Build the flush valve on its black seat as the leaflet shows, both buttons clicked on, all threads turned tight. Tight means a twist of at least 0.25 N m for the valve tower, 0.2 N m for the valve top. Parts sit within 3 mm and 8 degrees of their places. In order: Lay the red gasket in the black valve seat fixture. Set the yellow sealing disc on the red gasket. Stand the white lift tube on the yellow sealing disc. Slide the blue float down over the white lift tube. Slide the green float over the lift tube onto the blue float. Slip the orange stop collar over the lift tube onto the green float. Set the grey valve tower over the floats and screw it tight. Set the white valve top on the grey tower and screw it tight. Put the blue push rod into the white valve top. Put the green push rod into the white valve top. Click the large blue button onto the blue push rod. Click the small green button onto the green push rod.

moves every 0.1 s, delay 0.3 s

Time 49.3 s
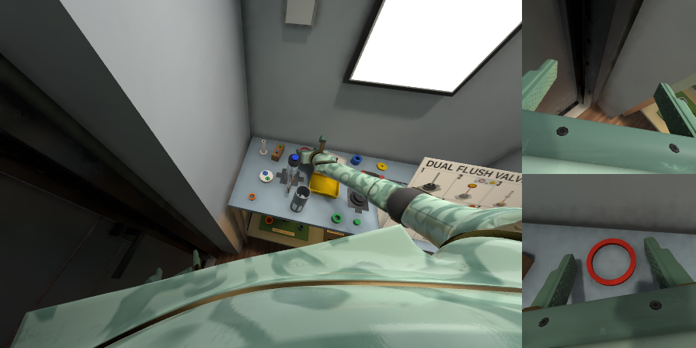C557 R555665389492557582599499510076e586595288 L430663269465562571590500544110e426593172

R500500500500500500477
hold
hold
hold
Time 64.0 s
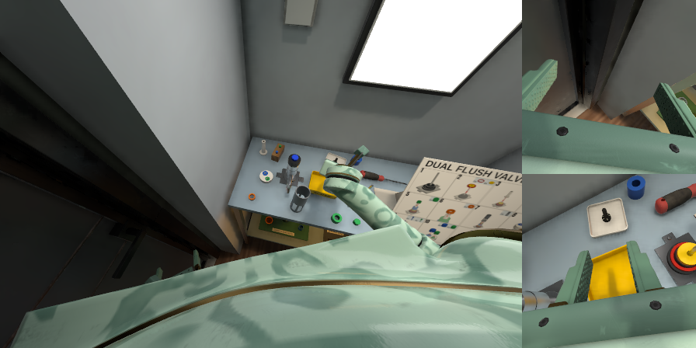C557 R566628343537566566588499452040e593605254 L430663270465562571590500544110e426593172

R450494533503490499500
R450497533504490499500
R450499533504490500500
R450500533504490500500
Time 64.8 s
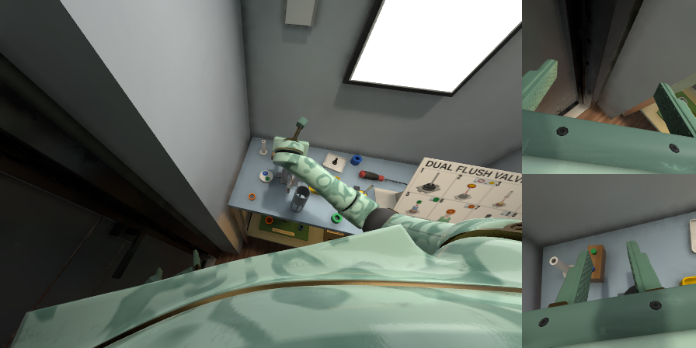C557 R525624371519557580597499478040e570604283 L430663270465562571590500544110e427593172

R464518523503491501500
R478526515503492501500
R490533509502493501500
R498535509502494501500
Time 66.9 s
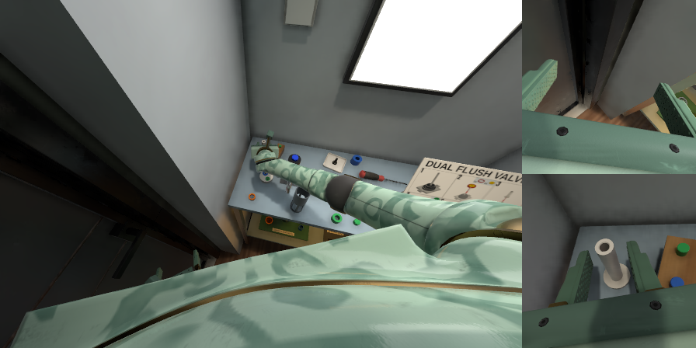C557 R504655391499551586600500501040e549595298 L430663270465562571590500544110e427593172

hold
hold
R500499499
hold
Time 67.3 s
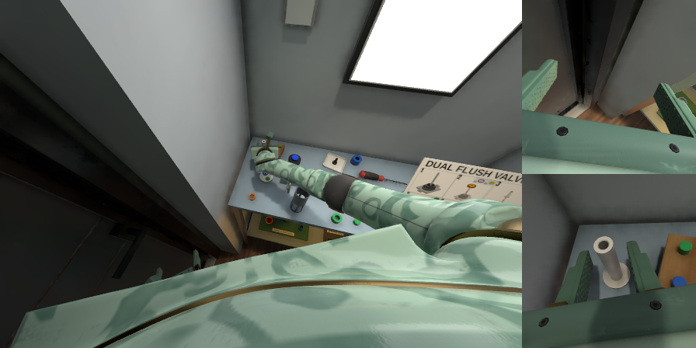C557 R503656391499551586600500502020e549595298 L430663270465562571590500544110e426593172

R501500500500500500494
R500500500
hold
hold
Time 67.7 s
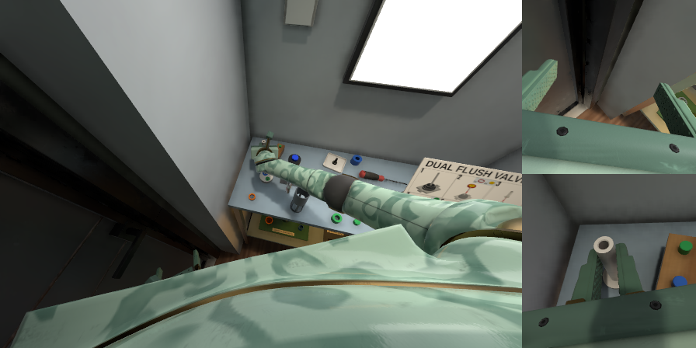C557 R503655391499551586600500502017e549595297 L430663270465562571590500544110e426593172

R501484500500502500500
R502467500500505500500
R503453500500509500500
R503446499500511500500
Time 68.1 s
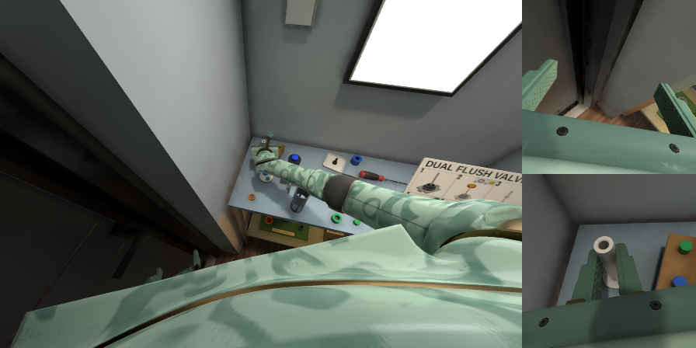C557 R503655391499551586600500501017e550595297 L430663270465562571590500544110e427593172

R507444497500512500500
R512448494500512500500
R525457486501513500500
R538466478501513500500
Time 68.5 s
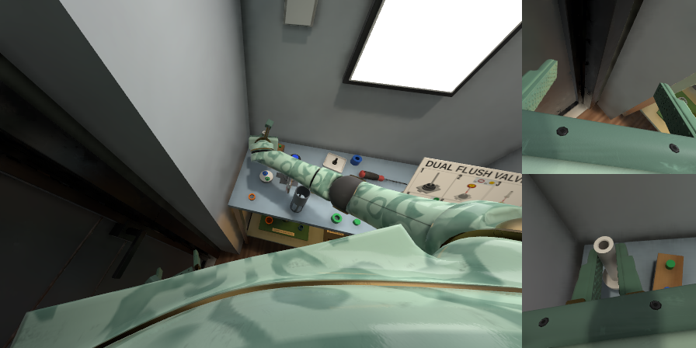C557 R505635391509551585599500489017e553596297 L430663270465562571590500544110e426593172

R548478473501513500500
R552486471500514499500
R553494469500514499500
R553497468500514499500
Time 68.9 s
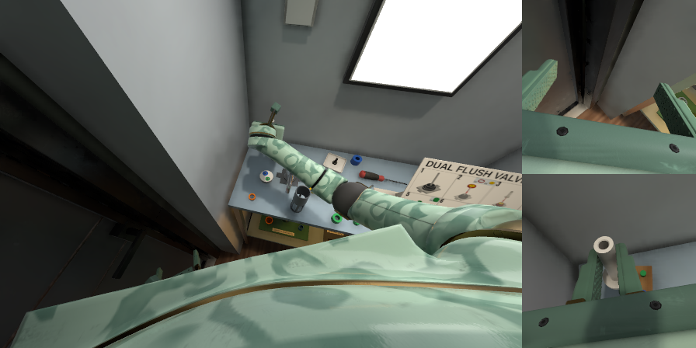C557 R516619384523551583596501473017e559601290 L430663270465562571590500544110e427593172

R554499468501514499500
R554500468500514500500
R553501468500513500500
R553501468500513499500
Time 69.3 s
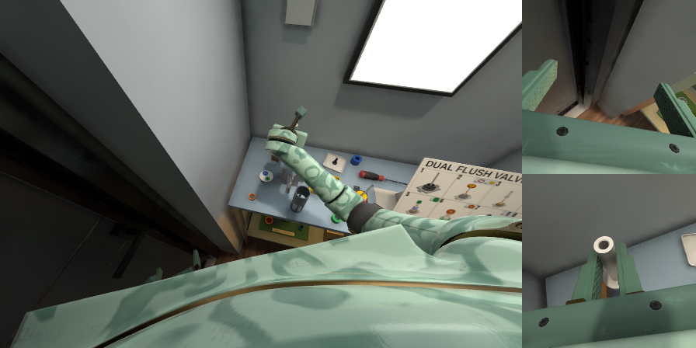C557 R537616371538551577590500455017e567606278 L430663270465562571590500544110e427593172

R553501468500514499500
R553501467500514499500
R552501467500514500500
R552501467500513500500
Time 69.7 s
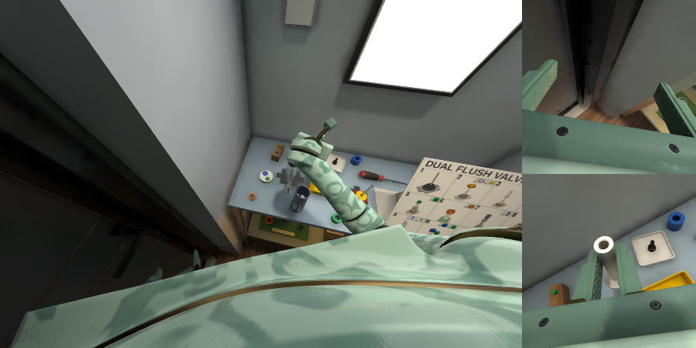C557 R559616358551551569580500440017e576609265 L430663270465562571590500544110e426593172

R551502468500513499500
R547505471500512499500
R535509478500510500500
R522512486500507500500
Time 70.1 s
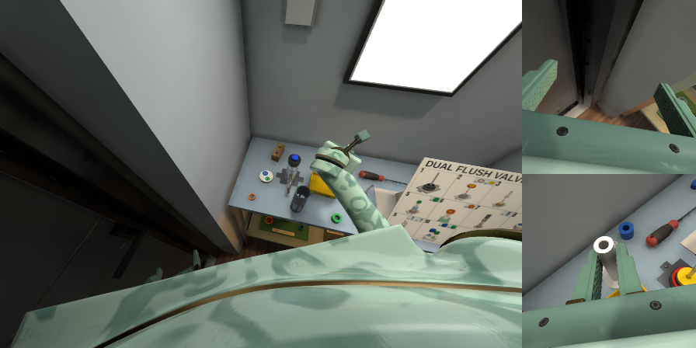C557 R580616344563551559568500427017e583609252 L430663270465562571590500544110e426593172

R510509493
hold
hold
R500500500
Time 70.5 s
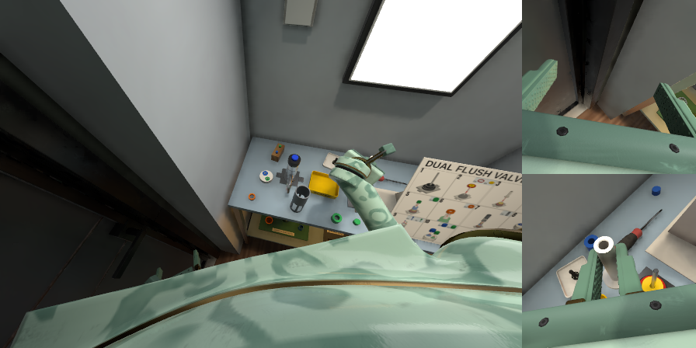C557 R592619336569551551559500419017e586608246 L430663270465562571590500544110e426593172

R502500499
R508501491
R515501483
R519503479e520489478
R518506480499501500500e520488479
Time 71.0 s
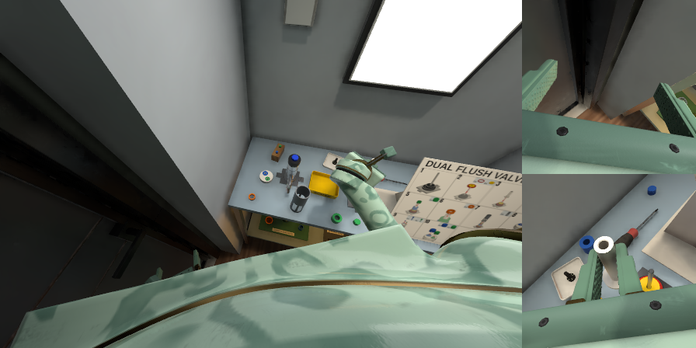C557 R593620336570551550558500419017e587608245 L430663270465562571590500544110e426593172

R513509486e513491486
R506510494e506496492
R501511498
R500510500
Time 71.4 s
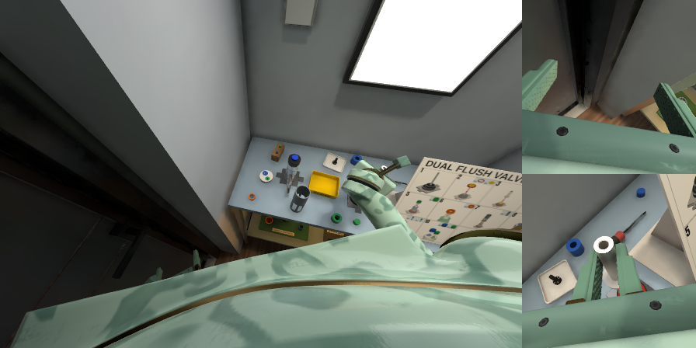C557 R601622327570551550558500419017e595603236 L430663270465562571590500544110e426593172

R500506500
hold
hold
R500514500
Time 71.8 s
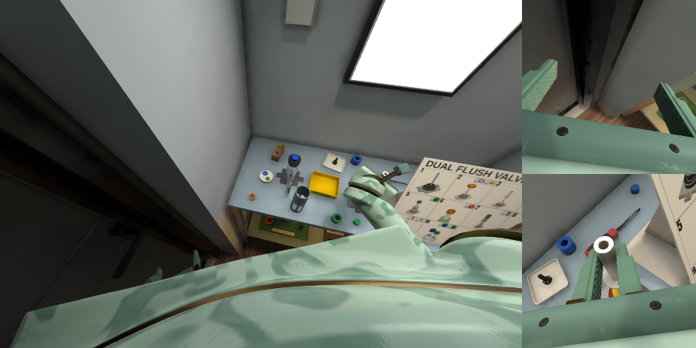C557 R602626326570551549558499418017e596602235 L430663270465562571590500544110e426593172

R500529500
R500538500
R500537500
R499530500
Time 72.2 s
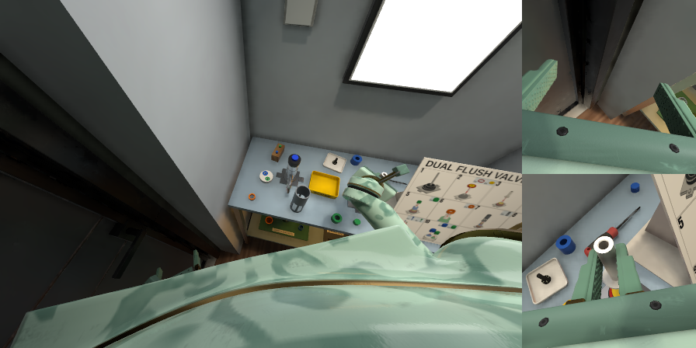C557 R602630326571551549558499418017e596602235 L430663270465562571590500544110e427593172

R499521500500499501514
R500511500
hold
hold
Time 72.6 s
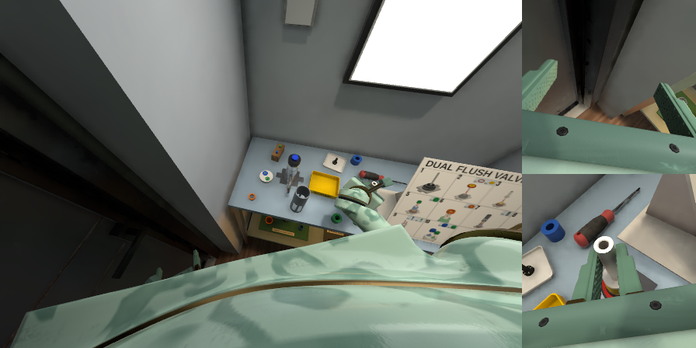C557 R602643326571551549558499418017e595603236 L430663270465562571590500544110e426593172

hold
hold
R491492494
R484484490499499500529
R485476497499498500500
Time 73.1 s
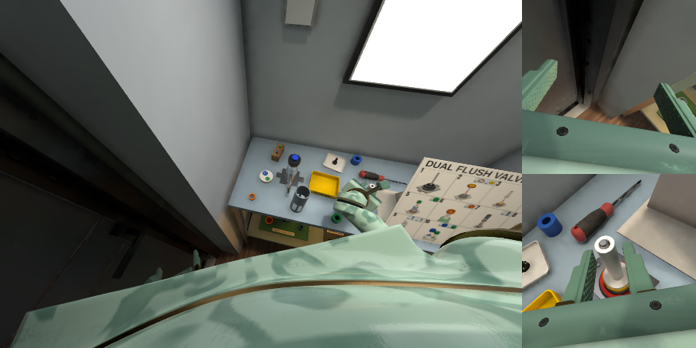C557 R602646326570551550558500419031e595603236 L430663270465562571590500544110e426593172

R492470510500497500500
R502467526500496501500
R509467538499495501500
R514474546499494501500
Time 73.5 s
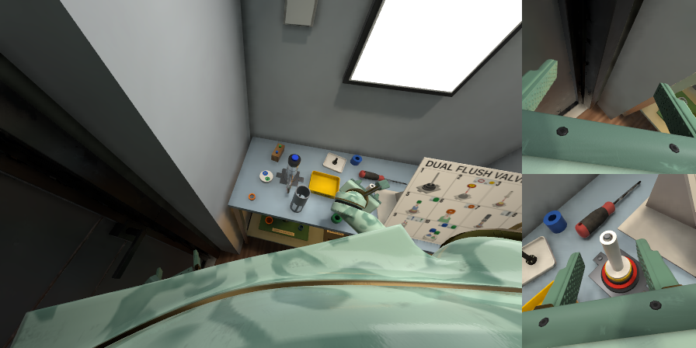C557 R597639325569552551560499420060e594604235 L430663270465562571590500544110e427593173

R515485550499494501500
R516501550499494501500
R515515548499494502500
R513530543499494502500
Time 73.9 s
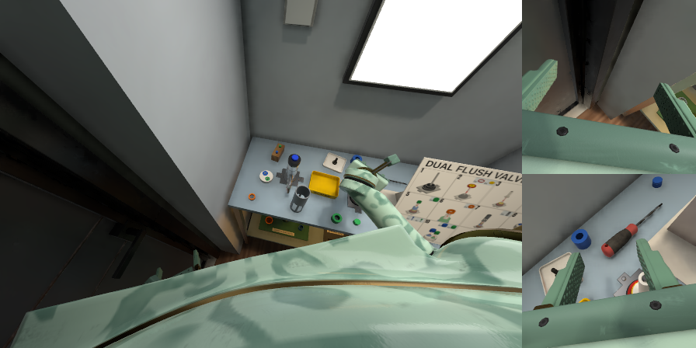C557 R601627341564553555566499425060e598602248 L430663270465562571590500544110e426593172

R511540537499494501500
R510545531499494501500
R510545527499495501500
R509540522499495502500
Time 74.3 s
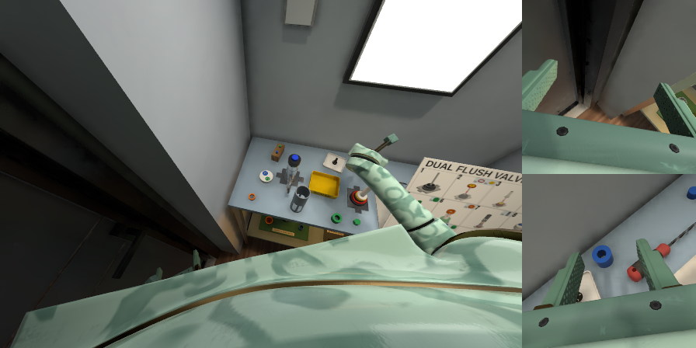C557 R607635360558556559571499430060e601598262 L430663270465562571590500544110e426593172

R508532517499496502500
R505519508500497501500
R501508502
hold
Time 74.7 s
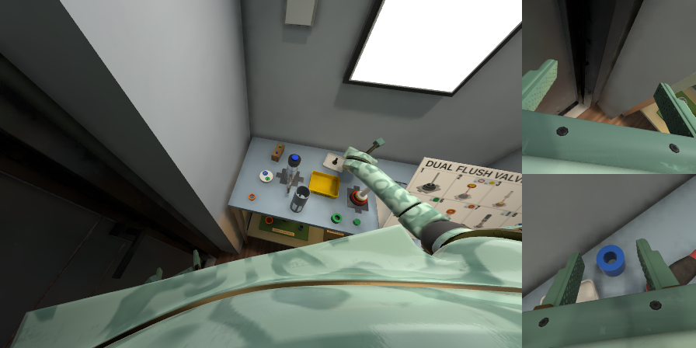C557 R611652371554557562576499435060e599597271 L430663270465562571590500544110e426593172

hold
R501508502
R503514505499500500500
R503515505
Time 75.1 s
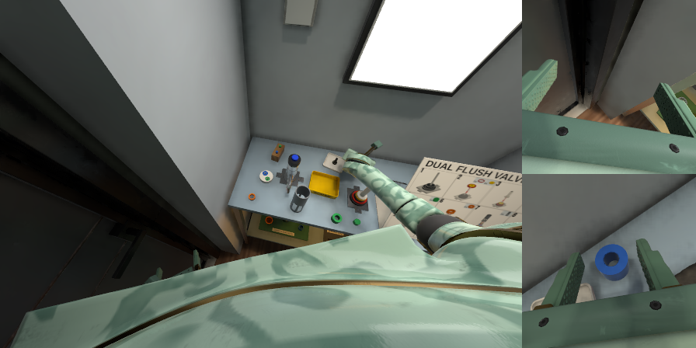C557 R612655372552557563577500436060e599597272 L430663270465562571590500544110e426593172

R503512504
R501507501500499500500
hold
hold
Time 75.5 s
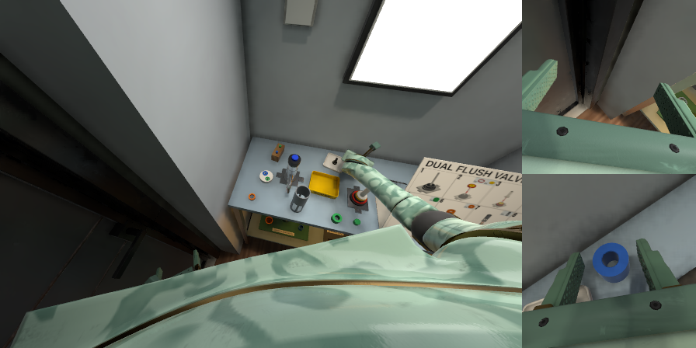C557 R613659374552558563577499436060e596597275 L430663270465562571590500544110e426593172

R500500500500500500477
hold
hold
hold
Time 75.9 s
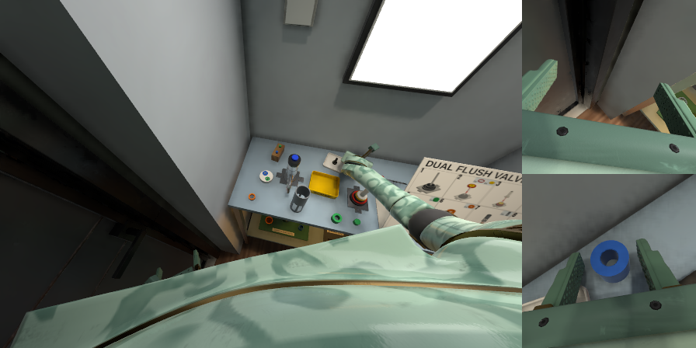C557 R613661374552558563578499437060e596597276 L430663270465562571590500544110e426593172

hold
R500500500500500501493
R500500500500500501504
R500500500500500500500
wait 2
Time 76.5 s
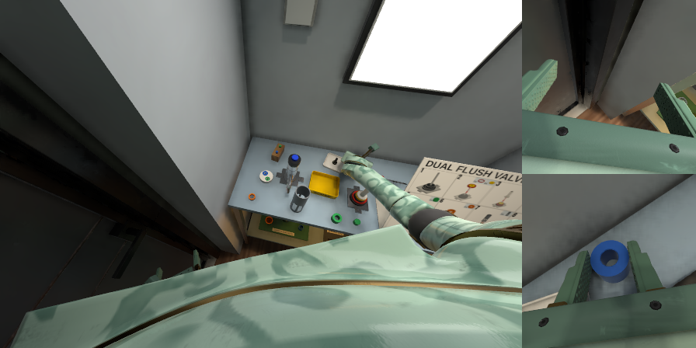C557 R613661374551558563578500437041e596597276 L430663270465562571590500544110e426593172

hold
R500486498
R500471494500499500500
R499460484500497500500
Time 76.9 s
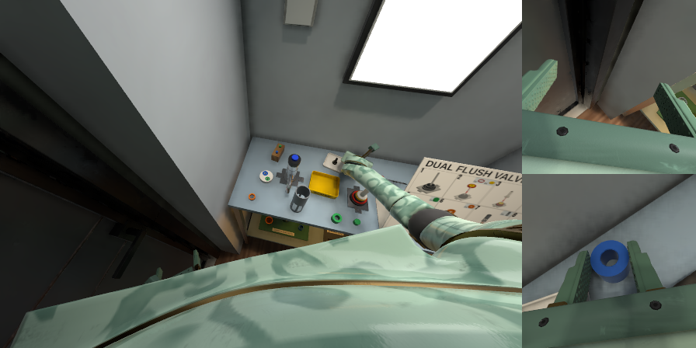C557 R613661374552558563578499437041e596597276 L430663270465562571590500544110e426593172

R498457473500496500500
R497459463500495500500
R497465457501496500500
R496472453501496499500
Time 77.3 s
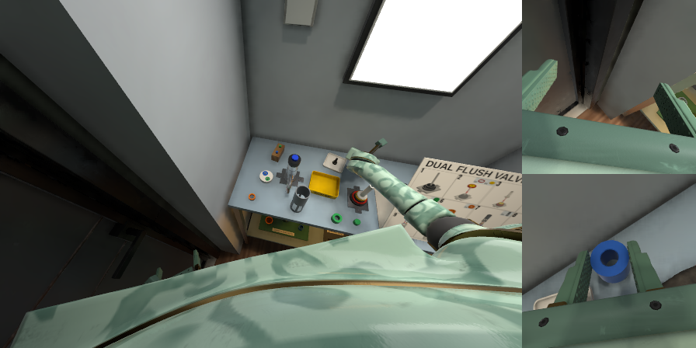C557 R612647368549558565580500440041e606594267 L430663270465562571590500544110e426593172

R496477450500496499500
R496479449500496500500
R496479449500496500500
R496479454500496499500
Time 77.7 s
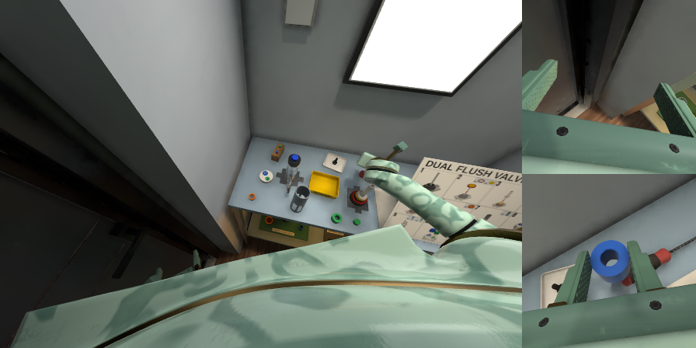C557 R610635349545558568583500445041e618584250 L430663270465562571590500544110e426593172

R497482460500497499500
R498492472500498499500
R499502483500499500500
R500504492
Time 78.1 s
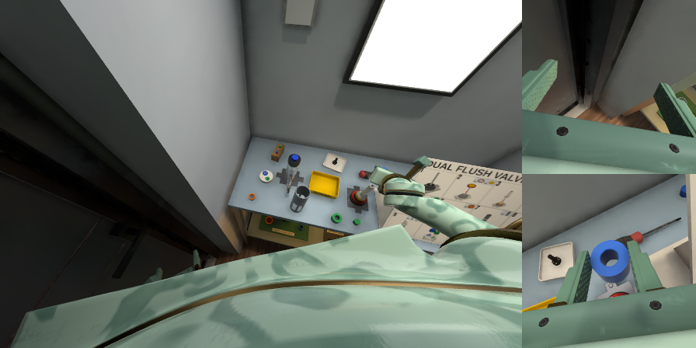C557 R609627330541558571586500450041e626572236 L430663270465562571590500544110e426593172

hold
hold
hold
R489502501
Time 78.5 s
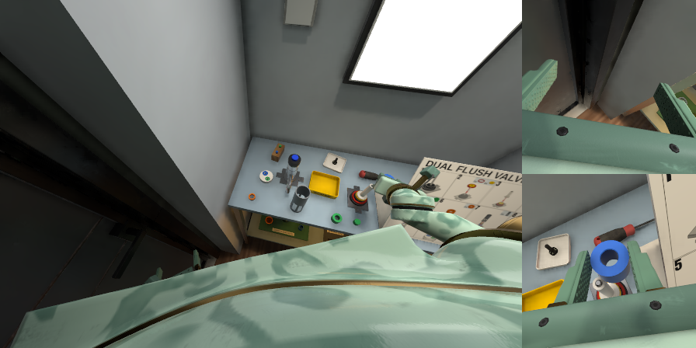C557 R608627325540558571587500450041e626570232 L430663270465562571590500544110e426593172

R479504501
R480507501500500499500
R489509501
R496511500
R499511500
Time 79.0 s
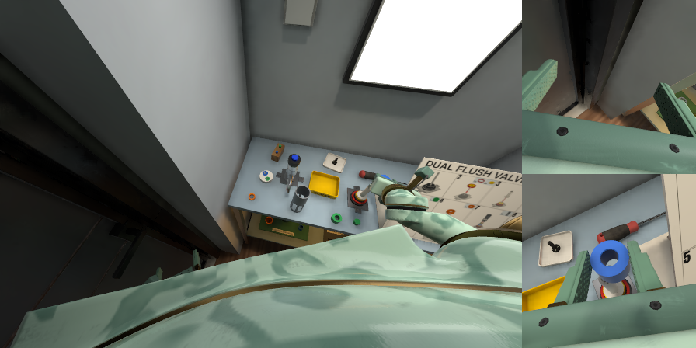C557 R603628326541558571587500450041e623576233 L430663270465562571590500544110e426593172

R500507500
hold
hold
hold
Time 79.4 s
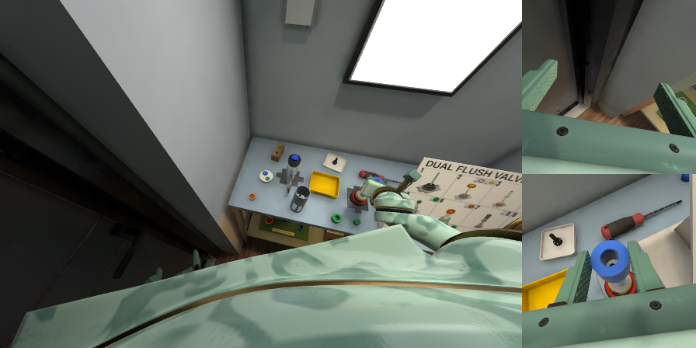C557 R601633326541557571587499450041e621579233 L430663270465562571590500544110e426593172

R500513500
R500527500
R500534500
R500533500
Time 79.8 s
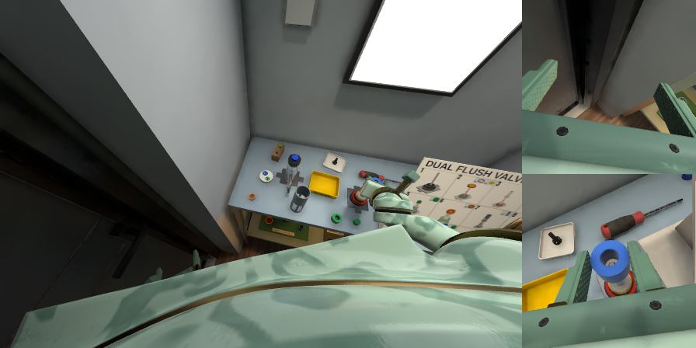C557 R601635326541558571587499450041e621579233 L430663270465562571590500544110e426593172

R500527500
R499518499500499500514
R499509499
hold
